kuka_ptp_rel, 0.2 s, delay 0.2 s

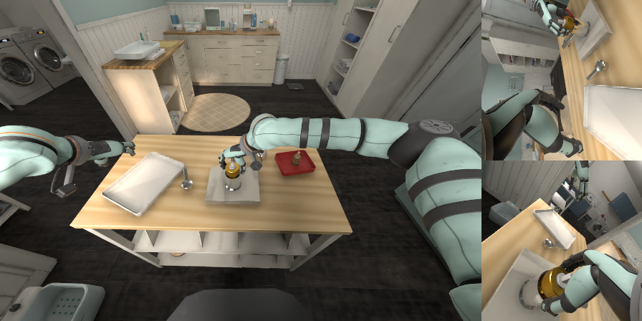R joints 91 43 -82 95 99 -50 19, 509 20 927, 1 -1 -100, 39 92 -1, 55, tips 13 6 104, 18 73 106, 3 73 105. L joints 20 86 -5 124 81 -64 4, 491 361 1003, 43 38 -82, -66 75 1, 59, tips 13 -4 104, 18 -75 106, 3 -75 105. Torso joints 228. Camera 153 0 1352, 68 -1 -73, -1 -100 0

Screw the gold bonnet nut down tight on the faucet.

R: PTP_REL {A1 0.02, A2 -7.92, A3 4.30, A4 -15.02, A5 16.19, A6 -22.10, A7 -21.72}
R: GRIP(42.9)
R: SET_thumb({thumb_x 0.1, thumb_y 5.8, thumb_z 0.0})
R: SET_index({index_x 0.0, index_y -9.9, index_z 0.0})
R: SET_middle({middle_x 0.0, middle_y -5.2, middle_z 0.0})
L: PTP_REL {A1 -0.11, A2 0.06, A3 0.10, A4 0.07, A5 -0.01, A6 0.03, A7 0.04}
L: GRIP(59.5)
